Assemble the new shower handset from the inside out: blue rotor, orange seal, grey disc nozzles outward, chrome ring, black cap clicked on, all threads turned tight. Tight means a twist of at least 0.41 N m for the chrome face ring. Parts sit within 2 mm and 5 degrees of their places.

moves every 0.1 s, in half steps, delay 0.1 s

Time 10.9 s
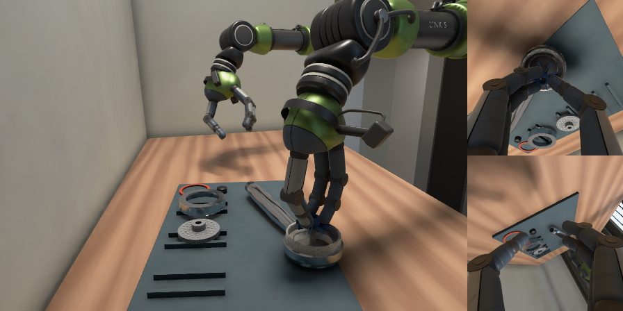C517 R497536434522577441592464488045t500469645i512531647m488531647e579480502 L523547344500600500428500431007t500512645i512488647m488488647e611481398

L501526502
L503516501t500497499i500502499m500503499
L503508501t500499500i500501500m500501500
Lt500501500i500499500m500499500
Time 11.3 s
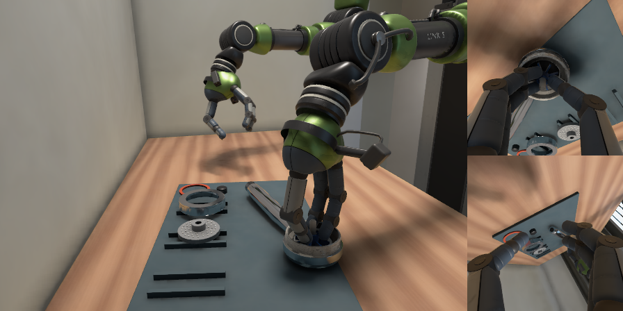C517 R497536434522577441592464488045t500469645i512531647m488531647e579480502 L522552344500600500428500431007t500512645i512488647m488488647e610481397

Lt500502500i500497500m500498500
Lt500503500i500496500m500496500
Li500497500m500497500
Lt500502500i500499500
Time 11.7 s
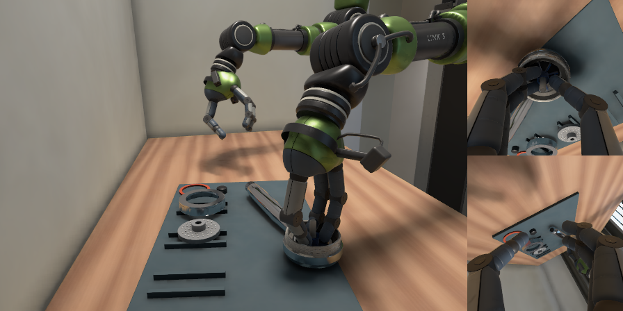C517 R497536434522577441592464488045t500469645i512531647m488531647e579480502 L523553344500600500428500431012t500514646i512485647m488486647e610481397

hold
hold
hold
L501488502
L501478502
